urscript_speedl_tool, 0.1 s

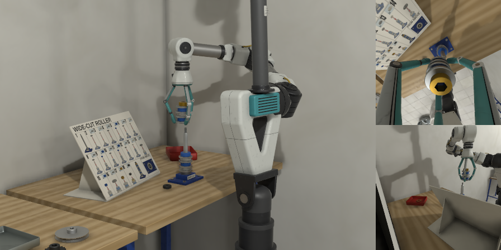R -23 356 2111, 0 100 0, 99 0 -11, 49, tips 0 -30 199, 27 16 200, -27 16 199. Base. Camera 606, 0 17 98, 100 0 0

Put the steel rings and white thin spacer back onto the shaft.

speedl(in_tool([0.018, 0.009, 0.040, 0.03, 0.01, -0.03]), a=5)
rq_move(205)
set_thumb([0.000, 0.000, 0.000])
set_index([0.000, 0.000, 0.000])
set_middle([0.000, 0.000, 0.000])
set_base([0.000, 0.000, 0.00])
